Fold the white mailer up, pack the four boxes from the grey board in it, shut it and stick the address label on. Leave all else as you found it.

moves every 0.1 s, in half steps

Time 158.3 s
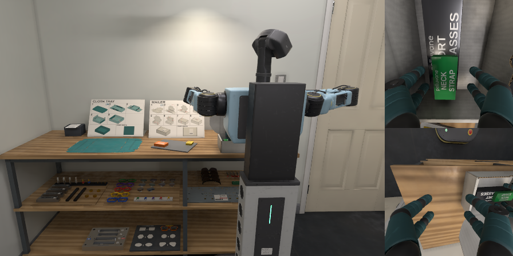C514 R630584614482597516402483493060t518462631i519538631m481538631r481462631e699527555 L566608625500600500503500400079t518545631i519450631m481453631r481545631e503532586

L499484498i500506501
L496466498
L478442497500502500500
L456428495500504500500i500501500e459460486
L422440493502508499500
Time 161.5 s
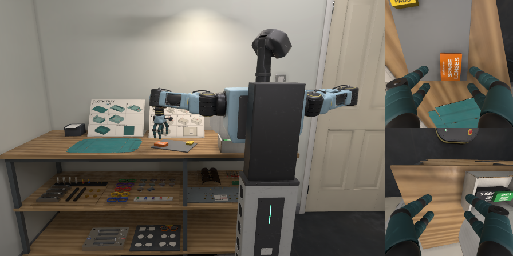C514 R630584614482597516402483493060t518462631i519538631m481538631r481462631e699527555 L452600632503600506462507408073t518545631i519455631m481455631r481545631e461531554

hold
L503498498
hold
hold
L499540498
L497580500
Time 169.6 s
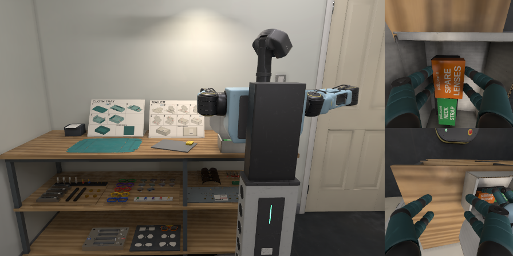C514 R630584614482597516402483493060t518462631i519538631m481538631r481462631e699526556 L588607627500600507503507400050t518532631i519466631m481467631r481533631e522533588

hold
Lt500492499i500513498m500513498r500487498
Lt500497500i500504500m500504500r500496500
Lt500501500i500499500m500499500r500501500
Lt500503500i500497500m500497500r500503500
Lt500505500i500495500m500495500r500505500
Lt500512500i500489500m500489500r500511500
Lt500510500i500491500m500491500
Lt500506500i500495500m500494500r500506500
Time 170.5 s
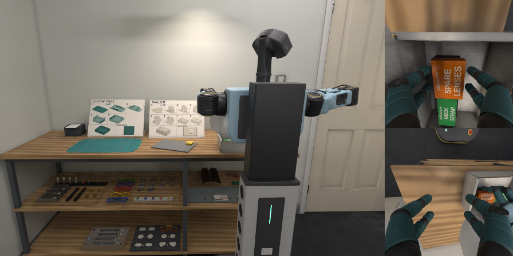C514 R630584614482597516402483493060t518462631i519538631m481538631r481462631e699526556 L588607627500600507503507400070t518543631i519457631m481457631r481542631e522533588

hold
hold
L498496497
L498484497
L493466498
L476442498500502500500e474466499
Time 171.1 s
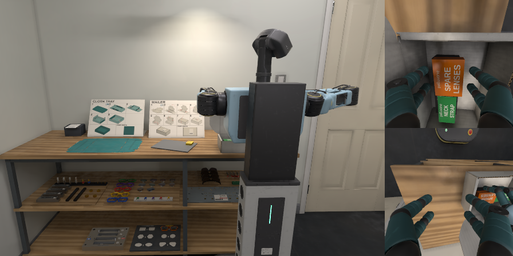C514 R630584614482597516402483493060t518462631i519538631m481538631r481462631e699526556 L588605626500600507503507400073t518544631i519455631m481456631r481544631e522532588

L452430496498504501500e453458498
L418444494498508501500e422462493
L390468490498512501500
L373488490496514501500
L367496489496514501500
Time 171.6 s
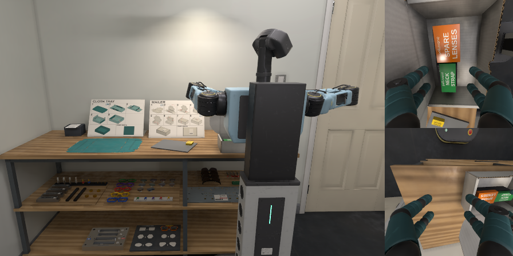C514 R630584614482597516402482493060t518462631i519538631m481538631r481462631e699526556 L570595625500600507496507400073t518544631i519455631m481456631r481544631e503525585

L367500489494514502500e395496463
L369500488494514502500e404496459
L370500490494514502500e411500454
L370500493497514502500e413502448
L370502500497512502500e423506448
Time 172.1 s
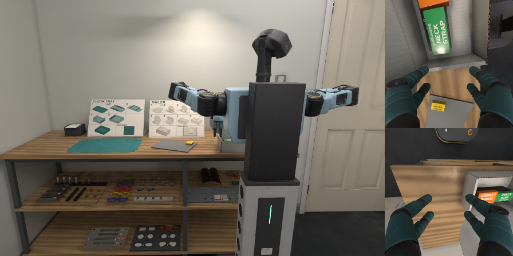C514 R630584614482597516402482493060t518462631i519538631m481538631r481462631e699526555 L541594623501600504485504401073t518544631i519455631m481456631r481544631e481525575

L371500511497512502500e436508451
L376500531496512501500e455510464
L382500549496512501500e476504478
L388500564497512502500e495508496
L396504571498512504500e508508507
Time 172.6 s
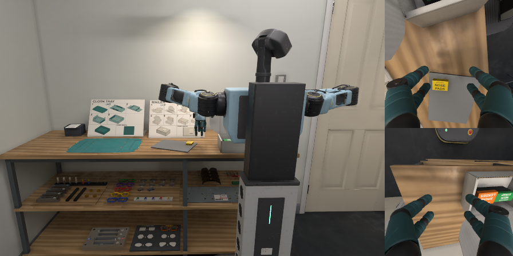C514 R630584614482597516402483493060t518462631i519538631m481538631r481462631e699526555 L514595630501600501476501403073t518544631i519455631m481456631r481544631e471526567

L408522564500510503500
L424542552500508503500
L451536532
L478520514501502502500
hold
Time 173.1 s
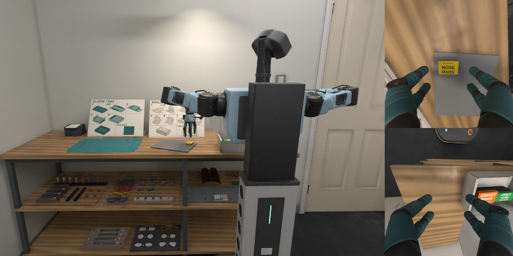C514 R630584614482597516402483493060t518462631i519538631m481538631r481462631e699527555 L499600641500600499471500404073t518544631i519455631m481456631r481544631e474530570

hold
hold
hold
hold
hold
L503500498
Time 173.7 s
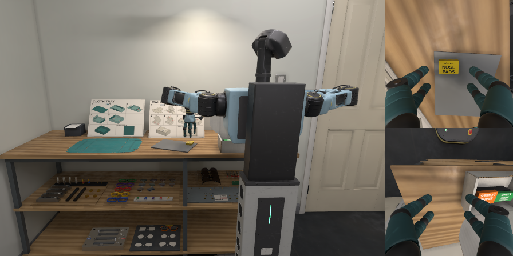C514 R630584614482597516402483493060t518462631i519538631m481538631r481462631e699527555 L499601641500600500471500404073t518544631i519455631m481456631r481544631e474530570

hold
hold
hold
hold
L497540500
L497580500
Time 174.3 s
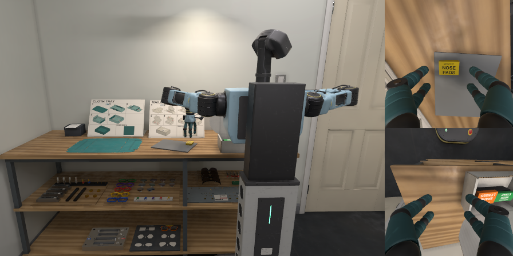C514 R630584614482597516402483493060t518462631i519538631m481538631r481462631e699527555 L499601641500600500471500404073t518544631i519455631m481456631r481544631e474531570

L497588500
L499568498
L499536498
hold
L500502497
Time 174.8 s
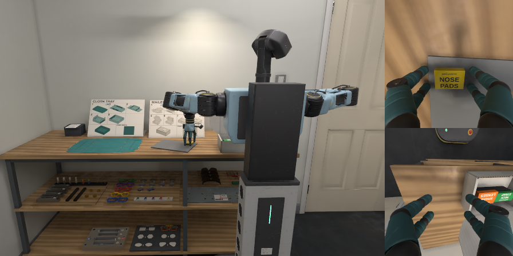C514 R630584614482597516402483493060t518462631i519538631m481538631r481462631e699527555 L499616641500600500471500404073t518544631i519455631m481456631r481544631e476537572

hold
hold
Lt500495500i500504500m500505500r500495500
hold
Lt500495500i500504500
Lt500495500i500504500m500505500r500495500
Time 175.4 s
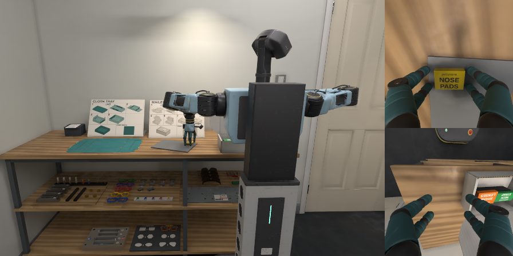C514 R630584614482597516402483493060t518462631i519538631m481538631r481462631e699527555 L499616641500600500471500404066t518540631i519458631m481459631r481541631e476537572

Lt500495500i500505500m500505500r500495500
Lt500495500m500505500r500495500
Lt500495500i500505500m500505500r500495500
Lt500495500i500505500m500505500r500495500
Lt500495500i500505500m500505500r500495500
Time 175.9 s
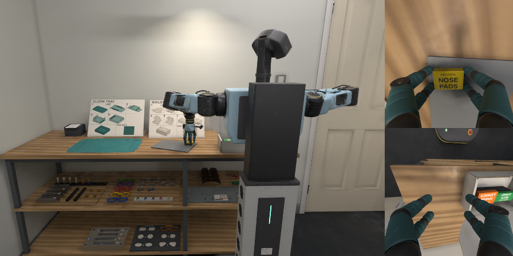C514 R630584614482597516402483493060t518462631i519538631m481538631r481462631e699527555 L499616641500600500471500404054t518534631i519464631m481465631r481535631e476537572

Lt500499500i500501500m500502500r500498500
Lt500496500i500508499m500508499r500492499
Lt500491498i500515497m500515497r500486497
Lt500489497i500518496m500519496r500482496
Lt500489498i500517497
Lm500517497
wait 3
L500492497
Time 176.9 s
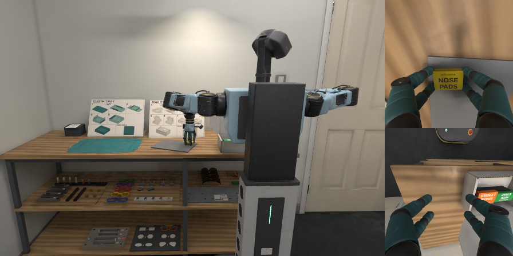C514 R630584614482597516402483493060t518462631i519538631m481538631r481462631e699527555 L499616641500600500471500404049t518531631i519466631m481467631r481532631e476537572

L500478497
L502450496e495472496
L505418494500504500500
L523406480500512500500
L550418460500524500500
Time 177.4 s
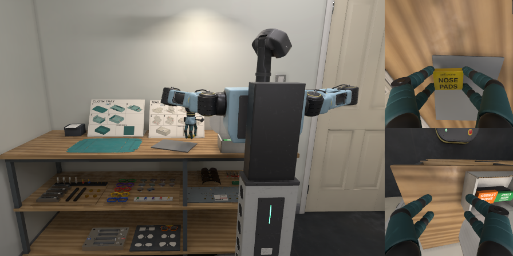C514 R630584614482597516402483493060t518462631i519538631m481538631r481462631e699526555 L502602639500600501466501406049t518531631i519466631m481467631r481532631e474531570

L572442443500534500500
L585462434500540500500
L590476433497544500500
L589484436497544500500e512484509
L590486443497544500500
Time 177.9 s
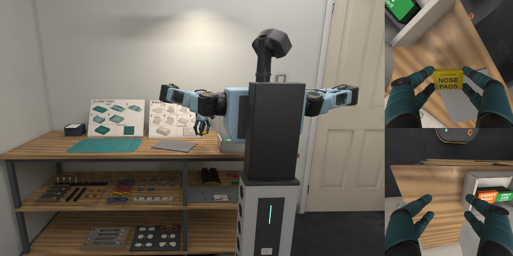C514 R630584614482597516402483493060t518462631i519538631m481538631r481462631e699526555 L521595626500600501439500421049t518531631i519466631m481467631r481532631e472527568

L590490450499544498500
L592492459499544498500
L590496467499544498500
L588498474499544498500
L588498477500544500500
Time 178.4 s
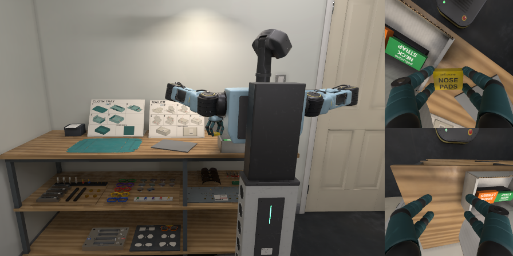C514 R630584614482597516402483493060t518462631i519538631m481538631r481462631e699526556 L541594619500600500416500446049t518531631i519466631m481467631r481532631e479525573

L588498477500544500500e556494535
L588500477500544500500
L589500479499544498500
L589500479499542498500
L587498480500542497500
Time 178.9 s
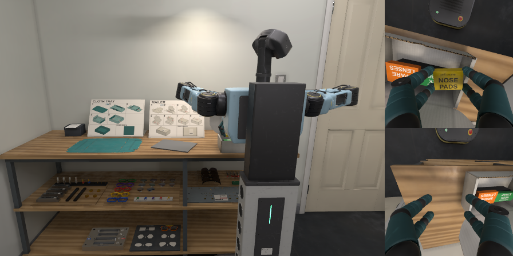C514 R630584614482597516402483493060t518462631i519538631m481538631r481462631e699526555 L562594614499600500403499477049t518531631i519466631m481467631r481532631e492525581

L586498478500542497500
L568498481502536499500
L540500487
hold
hold
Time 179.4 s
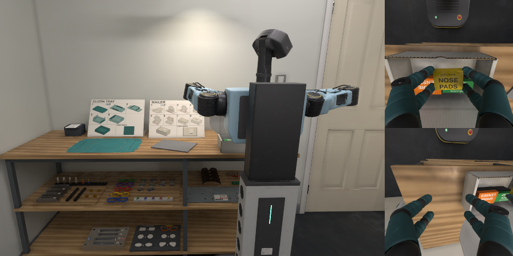C514 R630584614482597516402483493060t518462631i519538631m481538631r481462631e699526555 L573594612500600500400500496049t518531631i519466631m481467631r481532631e502526585

hold
hold
L499498498
hold
hold
L496498498
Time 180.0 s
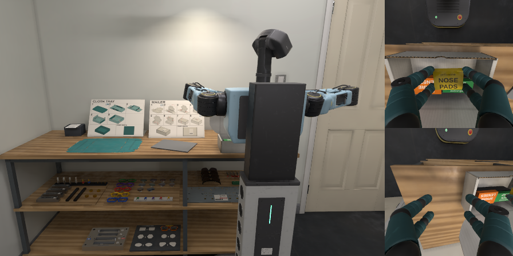C514 R630584614482597516402483493060t518462631i519538631m481538631r481462631e699526555 L573594612500600500400500496049t518531631i519466631m481467631r481532631e502526585

hold
hold
hold
L497528500e504508502
L497558500500502500500e508522504
L497578500e508532504
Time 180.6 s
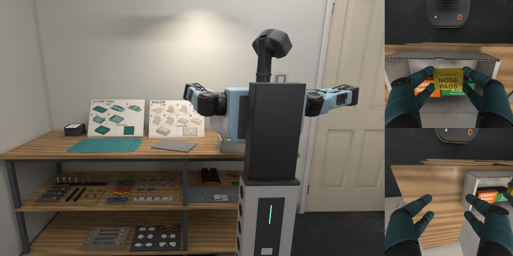C514 R630584614482597516402483493060t518462631i519538631m481538631r481462631e699526555 L573598612500600500400500497049t518531631i519466631m481467631r481532631e503527585

L498582497e511538504
L498576497
L498568497
L498552497
L498538497
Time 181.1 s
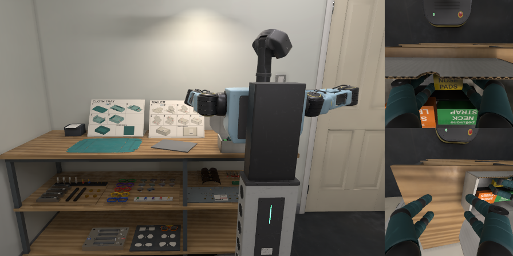C514 R630584614482597516402483493060t518462631i519538631m481538631r481462631e699526555 L573615612500600500400500497049t518531631i519466631m481467631r481532631e505535586

hold
L499508498
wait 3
Lt500495499i500508499m500509499r500492499
Lt500501500i500501500m500499500r500499500
Lt500502500i500498500m500498500r500502500
Lt500504500i500496500m500496500r500504500
